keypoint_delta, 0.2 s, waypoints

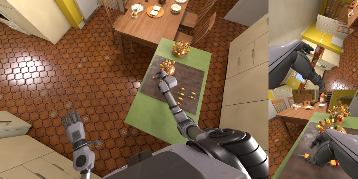R 214 781 394, -48 86 18, 45 7 89, 15, tips 15 26 124, 22 67 125, 5 43 74, -11 40 66, -27 37 59. L -355 580 -4, -63 61 49, -1 62 -78, 96, tips 15 12 123, 26 -105 124, 5 -106 125, -16 -106 122, -40 -102 103. Base. Camera 840, 0 95 31, 100 0 0

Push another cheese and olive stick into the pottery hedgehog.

R505512495486487516490493502t500500500i500499500m500500500r500500500l500500500 L500500500m500500500 B500500500
